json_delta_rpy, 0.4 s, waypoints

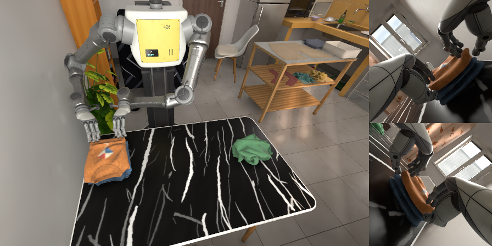R 430 -386 805, 61 1 -79, 68 49 54, 24, tips 15 31 134, 25 71 136, 6 71 135, -11 71 131. L 427 -257 806, 61 1 -79, -78 21 -59, 25, tips 15 -30 134, 25 -71 135, 7 -71 135, -11 -71 131. Base. Camera 1094 -113 1461, -71 20 -67, 23 97 4

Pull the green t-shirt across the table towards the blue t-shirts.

{"right": {"position": {"x": -22.1, "y": 4.9, "z": 44.9}, "rotation": {"roll": 0.3, "pitch": 8.2, "yaw": -0.1}, "thumb": {"thumb_x": -0.3, "thumb_y": 0.2, "thumb_z": 0.0}, "index": {"index_x": 0.0, "index_y": -0.1, "index_z": 0.0}, "middle": {"middle_x": 0.4, "middle_y": 0.3, "middle_z": 0.1}, "ring": {"ring_x": 0.0, "ring_y": -0.1, "ring_z": -0.1}}, "left": {"position": {"x": -19.2, "y": 8.0, "z": 44.6}, "rotation": {"roll": -0.3, "pitch": 7.8, "yaw": -0.2}, "thumb": {"thumb_x": -0.2, "thumb_y": 0.5, "thumb_z": -0.2}, "index": {"index_x": -0.4, "index_y": -0.8, "index_z": -0.7}, "middle": {"middle_x": 0.1, "middle_y": -0.6, "middle_z": 0.1}, "ring": {"ring_x": 0.0, "ring_y": 0.5, "ring_z": 0.2}}, "base": {"forward": -0.1, "left": -0.2, "turn_left": 0.0}}
